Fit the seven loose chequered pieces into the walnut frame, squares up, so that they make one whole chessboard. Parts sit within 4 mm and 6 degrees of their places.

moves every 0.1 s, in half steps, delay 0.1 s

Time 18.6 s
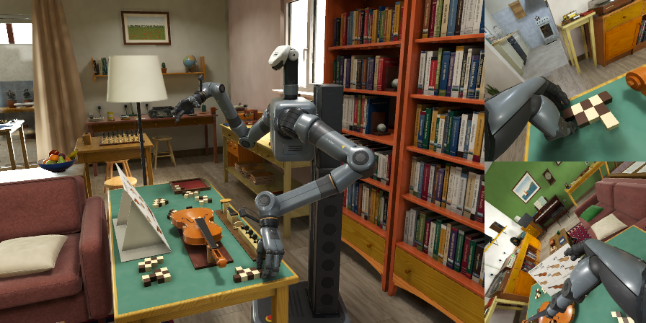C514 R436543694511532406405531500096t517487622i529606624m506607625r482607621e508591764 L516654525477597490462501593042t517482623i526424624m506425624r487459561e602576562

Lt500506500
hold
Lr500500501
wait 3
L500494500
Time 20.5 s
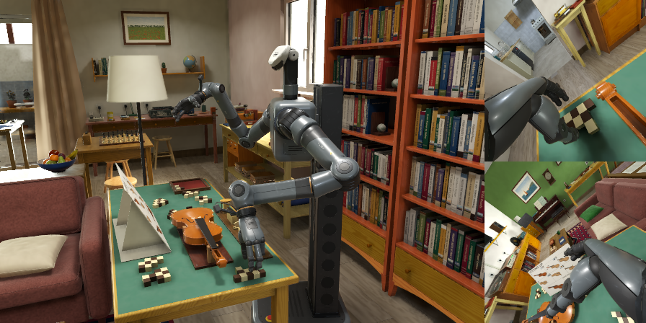C514 R436543695511532406405531500096t517487622i529606624m506607625r482607621e508591764 L505645524502600500465500594059t516491623i527415625m506415624r487460566e586583553

hold
hold
hold
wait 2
L502512502500502500500
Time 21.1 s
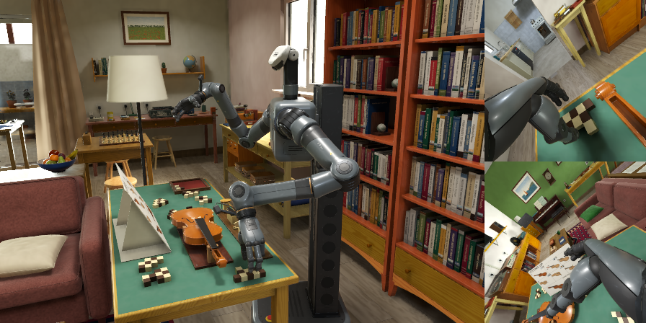C514 R436543694511532406405531500096t517487622i529606624m506607625r482607621e508591764 L505646523502600500465500594059t516491623i527415625m506415624r487460566e585583553

L502524502
L502530500
L500530500
L500524500
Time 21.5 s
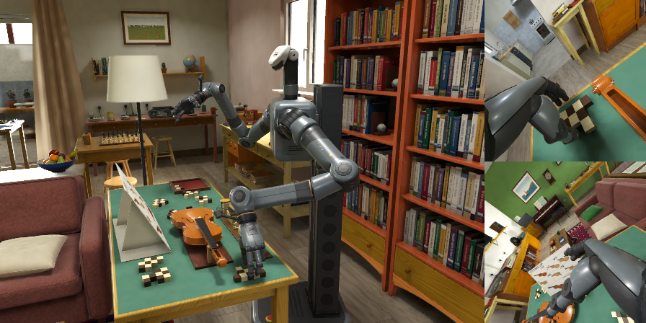C514 R436543694511532406405531500096t517487622i529606624m506607625r482607621e508591764 L505651524502600500466500594059t516491623i527415625m506415624r487460566e585584554

L500514500
hold
hold
L500500500
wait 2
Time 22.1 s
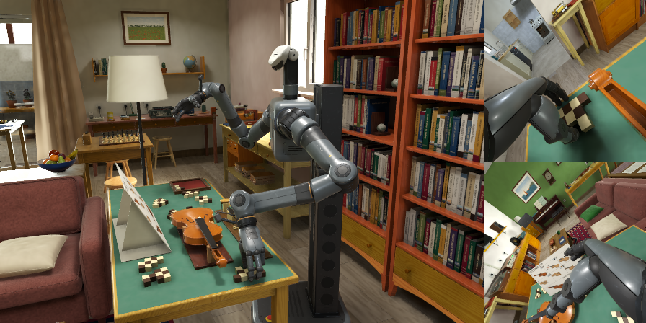C514 R436543694511532406405531500096t517487622i529606624m506607625r482607621e508591764 L505653524502600500466500594059t516491623i527415625m506415624r487460566e585585554

hold
Lt500494500i499506500m500505500
Lt500488500i499511500m500511500
Lt500488500i499512500m500512500
Lt500499500i500501500m500500501
Lt501495500i500502500m500501500r500500499
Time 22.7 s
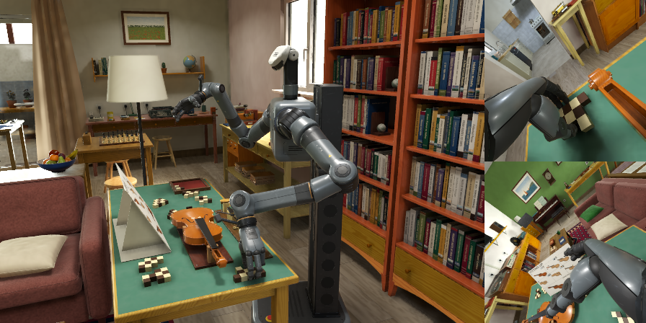C514 R436543694511532406405531500096t517487622i529606624m506607625r482607621e508591764 L505653524502600500466500594040t516482624i526425625m506425624r487460566e585585554

Lt501489498i500505499m500504499r500500497
Lt501484497i499509498m500508498
Lr500500497
L500492500t501486497i499509498m500508498r500500497e499492494
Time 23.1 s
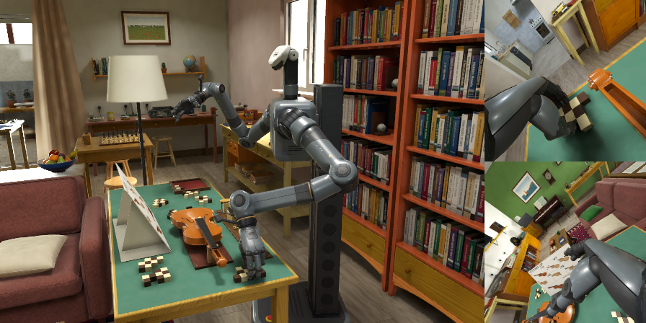C514 R436543694511532406405531500096t517487622i529606624m506607625r482607621e508591764 L505653524502600500466500594037t517479623i526426625m506425624r487460564e585585554

L500478500i499509499r500500497
L500454500498502500500r500500497
L500428498t502485497r500500497
L489406496500504500500e502478488
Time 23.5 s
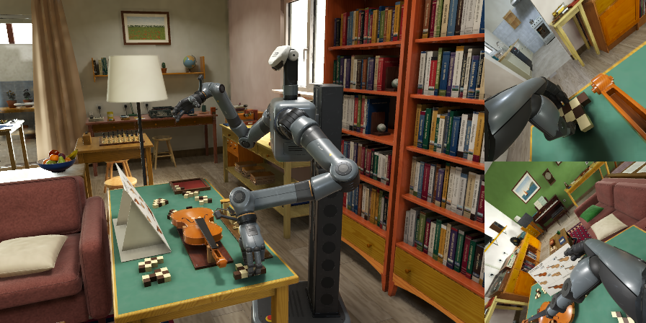C514 R436543694511533406405531500096t517487622i529606624m506607625r482607621e508591764 L505646523502600499467501594036t516479623i526427625m506426624r487460560e586582553

L471394490500512500500e488474479
L446396497500522500500r500499499e469478471
L422416512500532498500e448484465
L408438530500538498500e438484463
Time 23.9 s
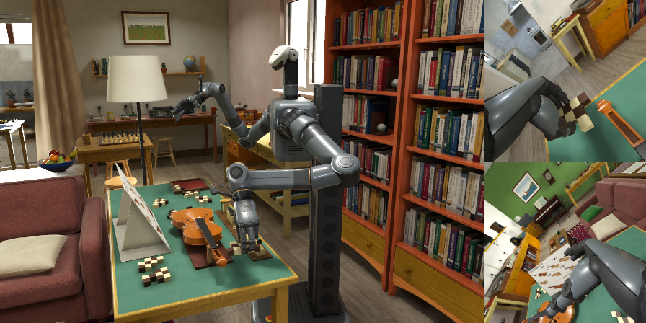C514 R436543694511532406405531500096t517487622i529606624m506607625r482607621e508591764 L499627522501600500475501597036t516479623i526427625m506426624r487460558e583579549

L404448541500544500500r500499499e438480465
L406452548500548502500e441476469
L411454553500550502500
L417456554500552502500
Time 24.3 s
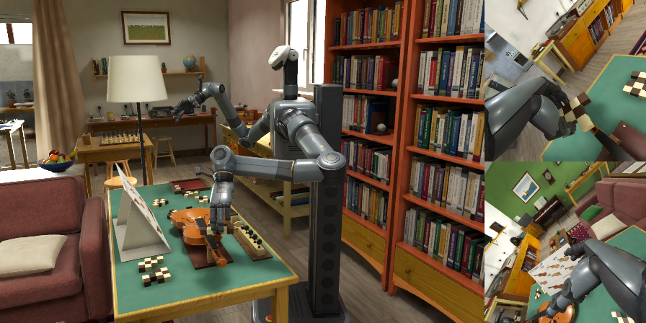C514 R436543694511532406405531500096t517487622i529606624m506607625r482607621e508592764 L479615530502600499507501600036t516479623i526427625m506426624r487458557e570574542

L421456555500556502500
L426454552502558502500
L430454553502560500500e466474487
L436454550502564500500e471474490
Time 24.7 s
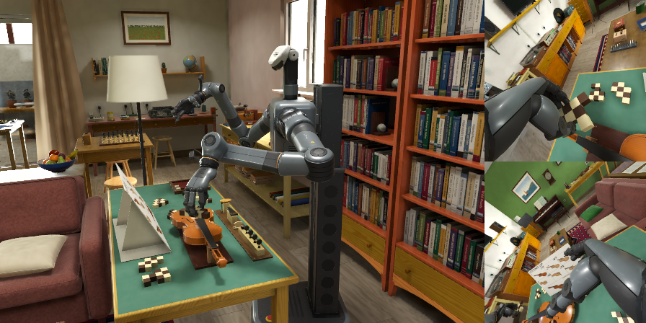C514 R436543694511533406405531500096t517487622i529606624m506607625r482607621e508591764 L461606542501600498546501589036t516479623i526427625m506426624r487458557e559570538

L439454548500566502500e473476492
L445454546502568502500
L450456543502572502500
L455456538502574502500
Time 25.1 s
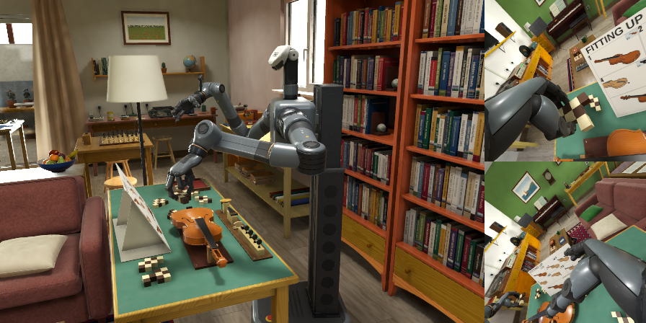C514 R436543694511532406405531500096t517487622i529606624m506607625r482607621e509591764 L448596552501600498582500557036t517479623i526427625m506426624r487458557e553564536

L460456535502576502500
L467462530502576502500
L472466525502576502500
L480472518502568502500
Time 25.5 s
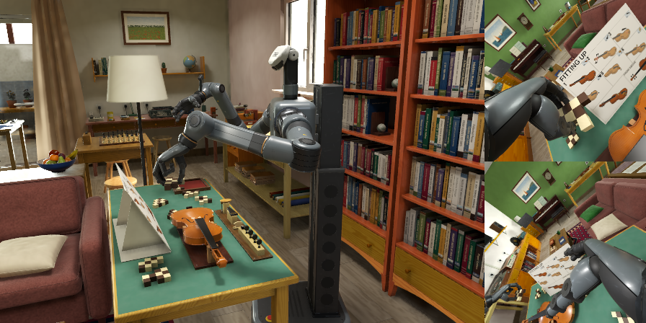C514 R436543694511532406405531500096t517487622i529606624m506607625r482607621e508591764 L440587560500600498600500505036t517479623i526427625m506426624r487458557e548561535

L490482510502556502500
L495492505502542500500
L497500504500528500500e490496500
L500504502500516500500
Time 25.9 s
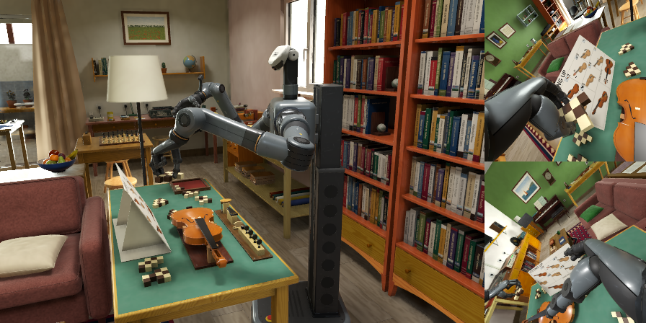C514 R436543694511532406405531500096t517487622i529606624m506607625r482607621e508591764 L436583563500600499593500462036t517479623i526427625m506426624r487458557e543560535

hold
hold
hold
B500500498
B500500492
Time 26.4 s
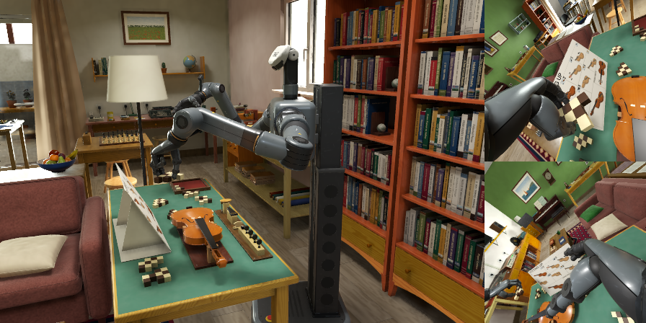C514 R436543694511532406405531500096t517487622i529606624m506607625r482607621e509591764 L436584563500600500590500456036t517479623i526427625m506426624r487458557e542560535

B500500482
B500500472
R501500504 L499498504 B500500463
B500500455
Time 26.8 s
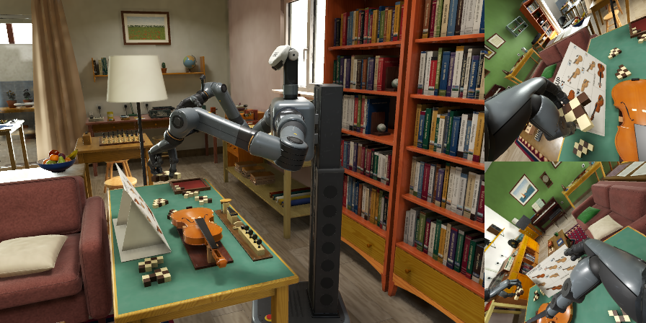C514 R438543702505533406405531506096t517487622i529606624m506607625r482607621e516591768 L431584570499600500587500451036t517479623i526427625m506426624r487458557e533560537

B500500448
L500498502 B500500441
R502500502 L500498502500502500500 B500500436
B500500430
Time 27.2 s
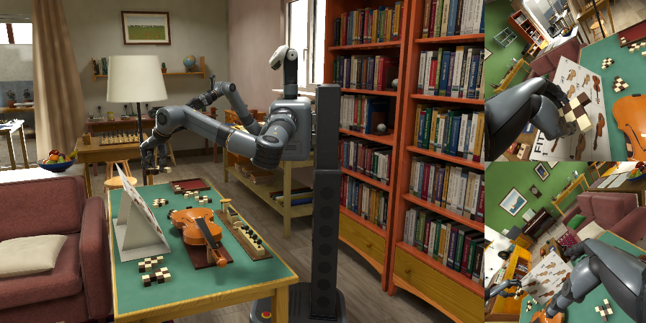C514 R445543719492533406407531518096t517487622i529606624m506607625r482607621e529591774 L419583590500600500580500439036t517479623i526427625m506426624r487458557e518560542

B500500425
B500500420
R502498502 L502500502 B500500418
B500500416
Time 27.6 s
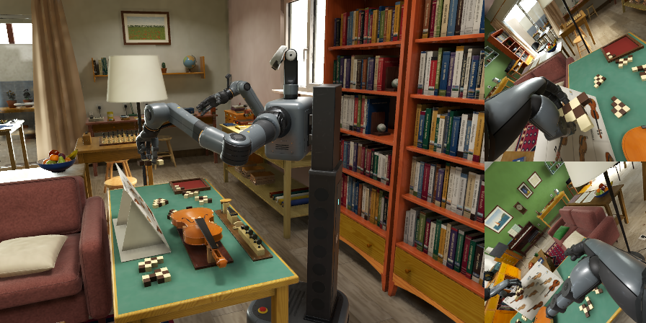C514 R460543744472532410413531538096t517487622i529606624m506607625r482607621e554591779 L407583624500600500564500423036t517479623i526427625m506426624r487458557e492560555

B500500417
L500498500 B500500418
B500500420
R500500498 B500500421
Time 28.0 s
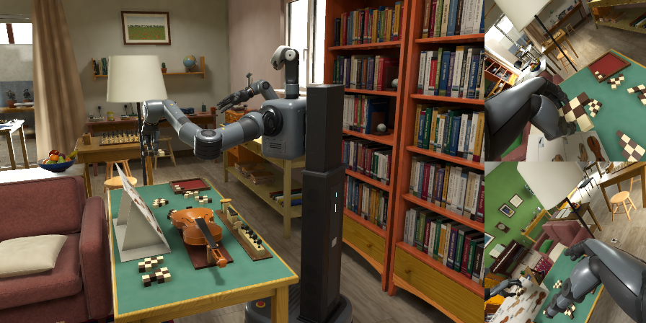C514 R483543768451532419425531558096t517487622i529606624m506607625r482607621e583591778 L402583664500600500543500410036t517479623i526427625m506426624r487458557e468560577

B500500425
B500500430
B500500436
B500500441
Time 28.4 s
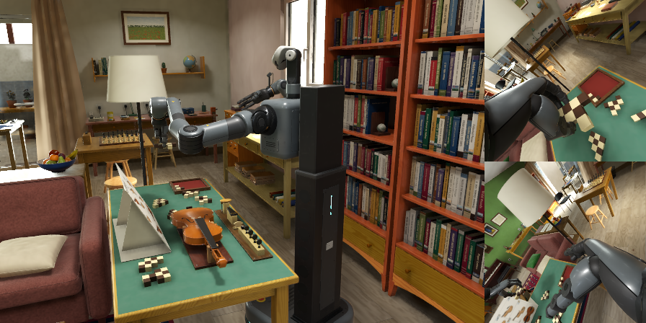C514 R509543784434532433440531574096t517487622i529606624m506607625r482607621e609591771 L407583701500600500521500402036t517479623i526427625m506426624r487458557e451560601

L498500498 B500500449
R498500500 B500500457
L501500496 B500500465
B500500474
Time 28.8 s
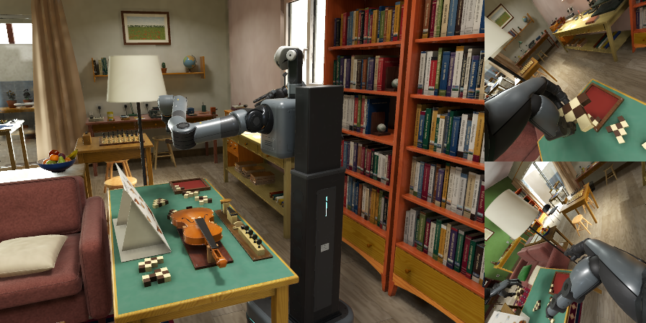C514 R529543791424532444453531582096t517487622i529606624m506607625r482607621e625591763 L415583725499600500506500400036t517479623i526427625m506426624r487458557e443560620

R498498498 L498498498 B500500483
L498498498 B500500492
hold
R498500500
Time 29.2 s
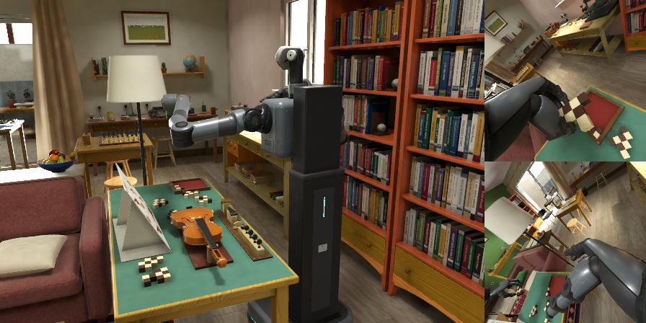C514 R536543793421532448457531585096t517487622i529606624m506607625r482607621e631591759 L419583733499600500500500400036t517479623i526427625m506426624r487458557e441560627

hold
hold
L500498500500498500500
hold
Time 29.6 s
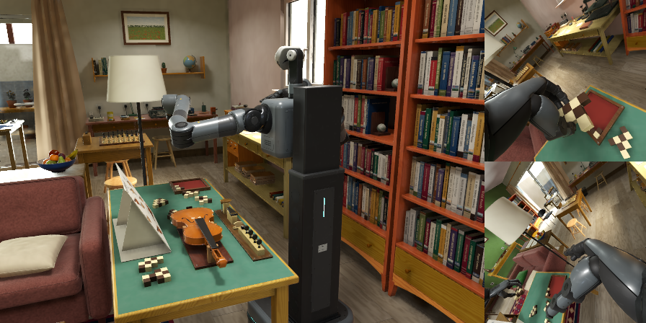C514 R536543793421533448457531585096t517487622i529606624m506607625r482607621e631591759 L419584733500600500500500400036t517479623i526427625m506426624r487458557e441560627

hold
L505504505500508500500
L512510511500516500500
L519520518500530500500
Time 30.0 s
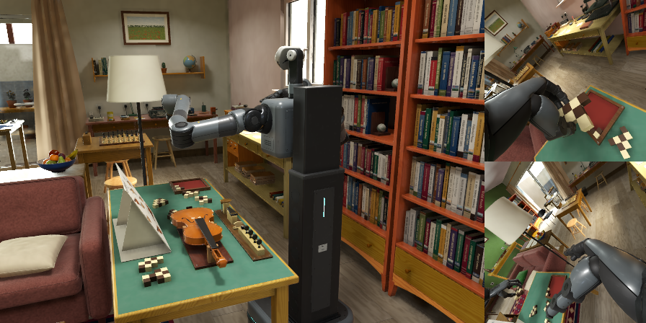C514 R536543793421532448457531585096t517487622i529606624m506607625r482607621e631591759 L419584733500600500499500400036t517479623i526427625m506426624r487458557e441560627

L527532526500542500500
L535546536500554500500
L538556543500562502500
L538564545500564502500
